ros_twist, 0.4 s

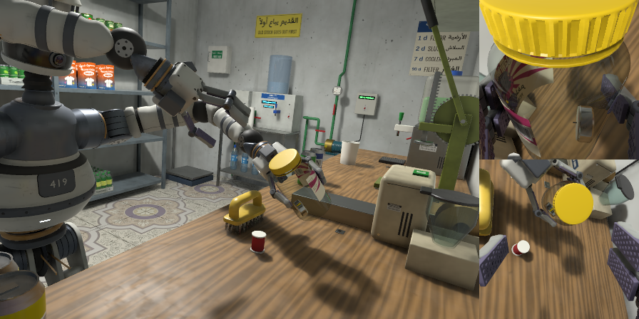R 515 105 262, 53 62 -57, 79 -13 60, 96. L 644 230 143, 86 -43 -27, -50 -59 -64, 83. Camera 867 -407 342, -51 83 -22, 84 54 8

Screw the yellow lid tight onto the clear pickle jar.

right_twist: {linear: {x: -0.007, y: -0.007, z: 0.008}, angular: {x: 0.00, y: 0.00, z: 0.00}}
right_gripper: {position: 0.096}
left_twist: {linear: {x: 0.053, y: 0.052, z: -0.046}, angular: {x: -0.55, y: 0.46, z: 0.02}}
left_gripper: {position: 0.073}
